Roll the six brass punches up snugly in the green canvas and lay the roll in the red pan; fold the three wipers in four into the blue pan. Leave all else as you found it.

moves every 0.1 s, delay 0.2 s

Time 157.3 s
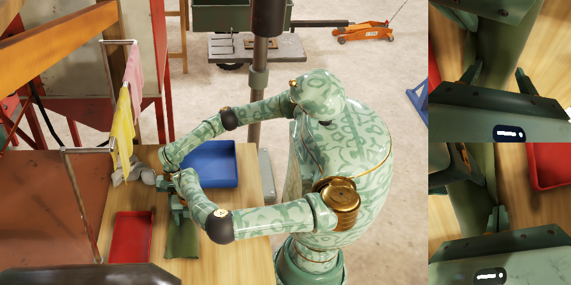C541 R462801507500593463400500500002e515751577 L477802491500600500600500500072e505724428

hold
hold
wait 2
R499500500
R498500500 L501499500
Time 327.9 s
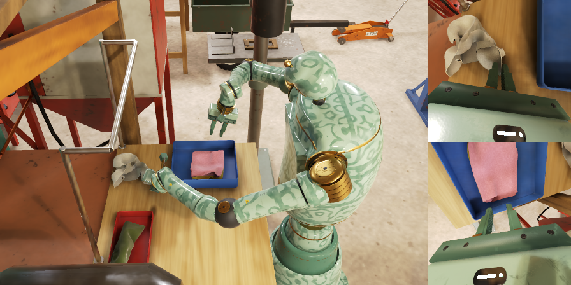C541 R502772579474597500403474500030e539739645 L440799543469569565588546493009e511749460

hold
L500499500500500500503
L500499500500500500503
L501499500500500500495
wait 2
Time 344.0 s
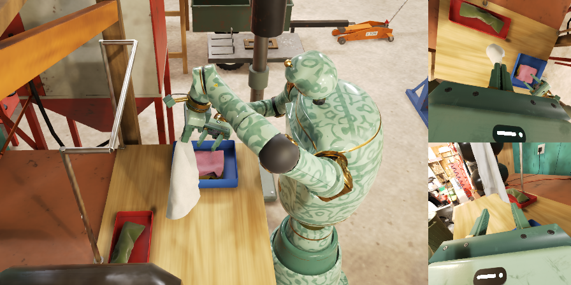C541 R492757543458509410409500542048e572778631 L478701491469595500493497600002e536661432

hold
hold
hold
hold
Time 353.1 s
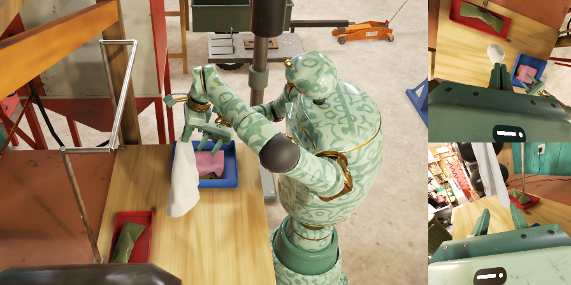C541 R491756532455510411411500545041e567783623 L478701491469595500492497600002e536661432

R500498473501502500500e495513467
R500498473501502499497e496512466
R501498473501503499500e496511467
R501497474501503500497e497509468
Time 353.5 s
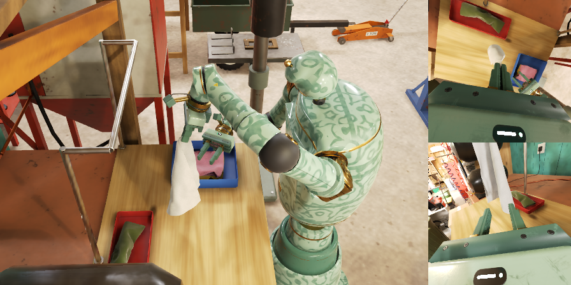C541 R491755521453511413412500548035e564788609 L478701491469595500492497600002e536661432

R501497473500502500500e497507467
R500497475500502500500e498505469
R500498485
hold
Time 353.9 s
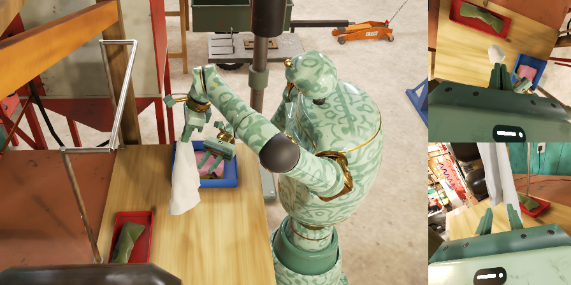C541 R491754509449511415414500551032e562791595 L478701491469595500492497600002e536661432

hold
R501500501
hold
hold
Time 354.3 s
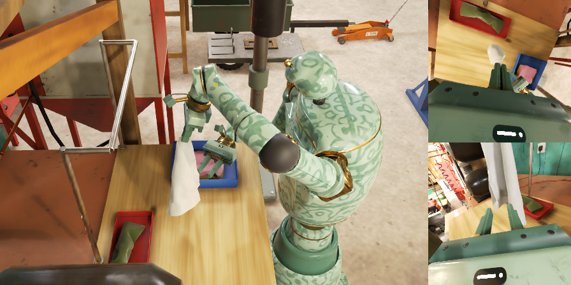C541 R491754507449512415414500552032e562792593 L478701491469595500492497600002e536661432

hold
R501501500
hold
hold
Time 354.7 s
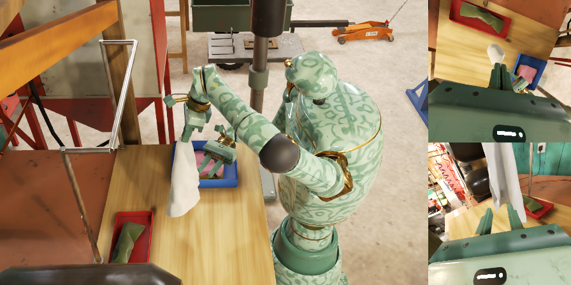C541 R491754507449511415414500552032e562792593 L478701491469595500492497600002e536661432

hold
R500499500
Re488494515
Re475485534
Re468478541
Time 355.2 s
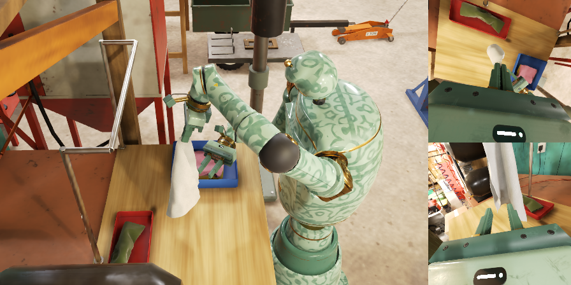C541 R491754507449512415414500552032e560791596 L478701491469595500492497600002e536661432

Re467474539
Re468471534
R501499500e471469529
Re472468524
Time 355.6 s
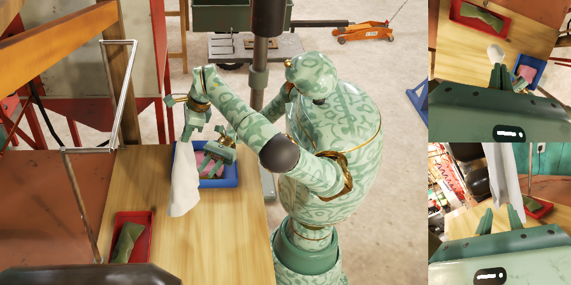C541 R491755507448512415415500552032e547780612 L478701491469595500492497600002e536661432

Re474468520
Re476467517
Re480471512
hold
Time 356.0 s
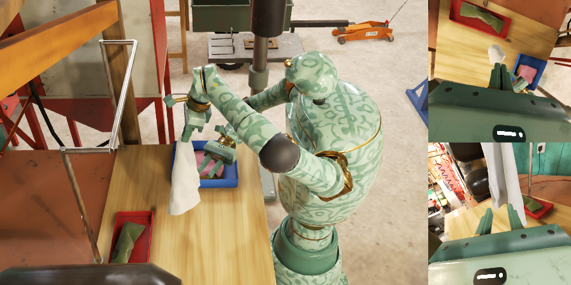C541 R491754507448512415415500552032e536766622 L478701491469595500492497600002e536661432

hold
hold
R497500494
R494501488
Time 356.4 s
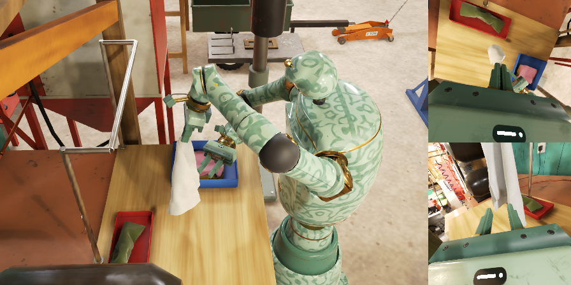C541 R491755507448512415415500552032e534763623 L478701491469595500492497600002e536661432

R493502486
R492502486
R492501487
R493501487
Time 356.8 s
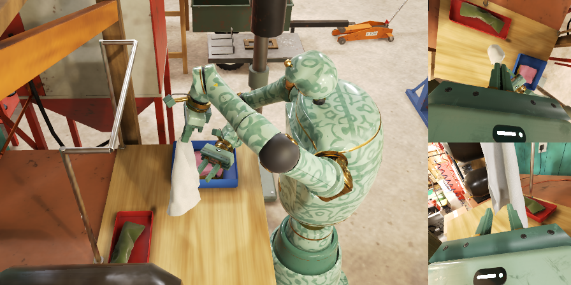C541 R487755501449512415414500552032e530764617 L478701491469595500492497600002e536661432

R493502487
R494501487
R496500492e494497493
hold
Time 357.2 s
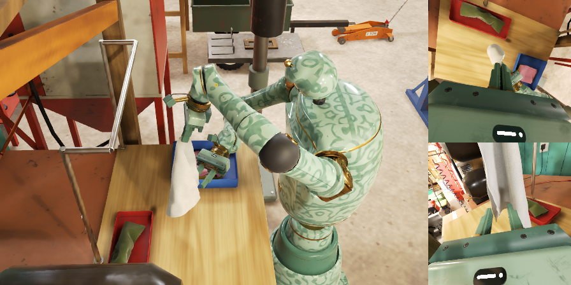C541 R484756495449512415414500552032e528765611 L478701491469595500492497600002e536661432

hold
R501500501500500500491
R501500500
hold
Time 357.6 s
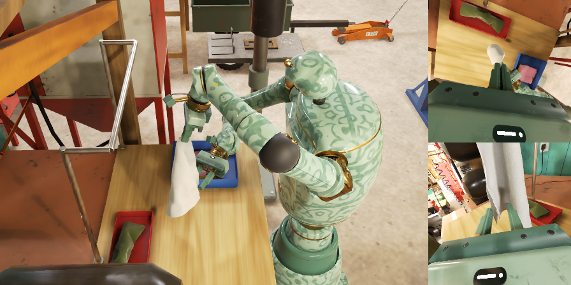C541 R484756495448512415415500552023e527764611 L478701491469595500492497600002e536661432

hold
R501499500500500500494
hold
hold
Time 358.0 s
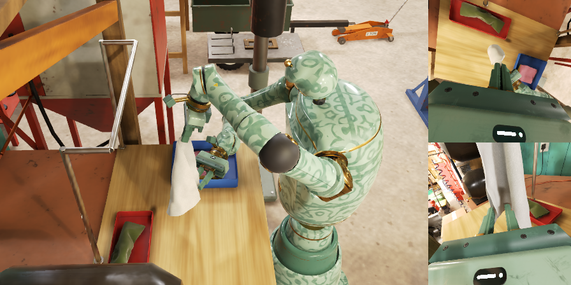C541 R484756495448512415415500552017e527764611 L478701491469595500492497600002e536661432

R500500500500500500493
hold
hold
R501499500500500500497
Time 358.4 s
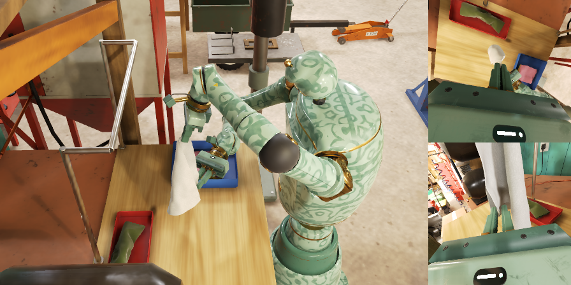C541 R484756495448512415415500552010e527764611 L478701491469595500492497600002e536661432

hold
hold
R500500500500500500495
hold
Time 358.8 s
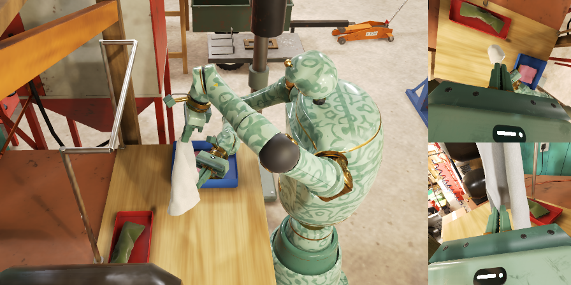C541 R484756495448512415415500552002e527764611 L478701491469595500492497600002e536661432

hold
hold
hold
hold
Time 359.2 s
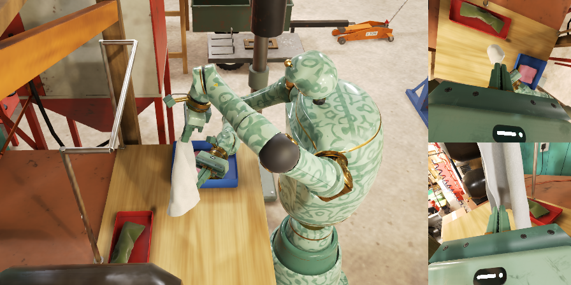C541 R484756495448512415415500552002e527764611 L478701491469595500492497600002e536661432

hold
hold
hold
hold
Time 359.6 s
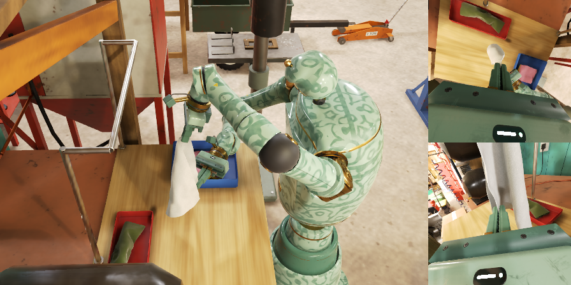C541 R484756495448512415415500552002e527764611 L478701491469595500492497600002e536661432

R503498503503500500500 L502500497502498498500
R505496506507500500500 L503500493505496497500
R505496507509500499500 L504499491507495497500
R505496506509500499500 L504500491507495497500
R506495507509500499500 L504500491507495496500
